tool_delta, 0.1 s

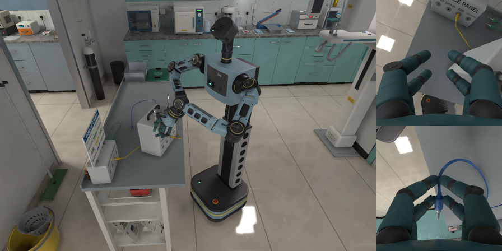R -75 989 1467, -6 93 37, -99 -10 9, 0, tips 19 -8 132, 19 8 132, -19 13 131, -19 -13 131. L -168 798 1001, -58 81 -8, -37 -17 91, 25, tips 19 21 131, 19 -21 131, -19 -21 131, -19 20 132. Base. Camera 1928, 0 60 80, 100 1 0

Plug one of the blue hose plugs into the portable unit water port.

R542462482504511453500t499533476i500456462m500458467r500542467 L500500500r500500500 B500500500
